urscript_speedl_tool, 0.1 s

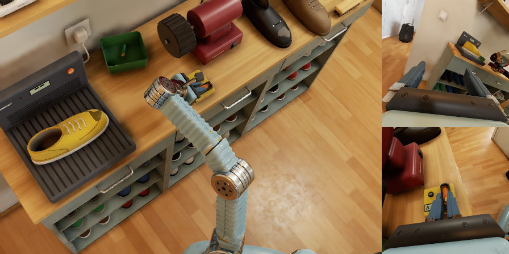R 136 1234 708, 56 67 48, 57 10 -81, 14. L -245 1244 -143, -47 7 88, 83 -32 46, 94. Camera 2169, 8 91 42, 100 -9 0

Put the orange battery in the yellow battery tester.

speedl(in_tool([-0.013, -0.001, 0.017, -0.09, -0.25, -0.04]), a=5) # right
rq_move(226) # right
speedl(in_tool([0.000, 0.000, 0.000, 0.00, 0.00, 0.00]), a=5) # left
rq_move(0) # left
